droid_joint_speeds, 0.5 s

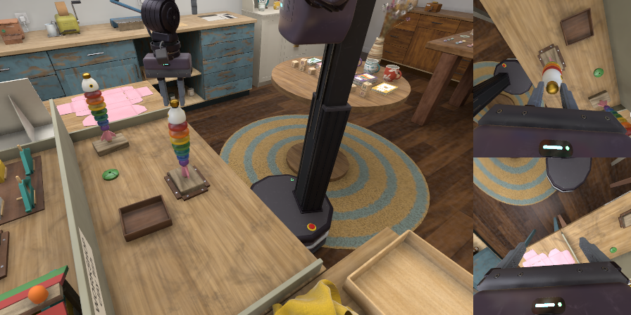R joints -35 138 50 109 -79 36 146, 459 -219 448, 1 -1 -100, -1 100 -1, 110. L joints 116 51 -122 91 -79 15 32, 524 340 307, 0 0 -100, 100 -9 0, 33. Torso joints 861. Camera 434 1018 626, -10 -78 -61, -99 12 0

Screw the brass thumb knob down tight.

[0.00, 0.00, 0.00, 0.00, 0.00, 0.00, 0.00, 0.00, -0.02, 0.01, 0.02, 0.00, -0.01, -0.01, 2.07, 0.70, 0.002]
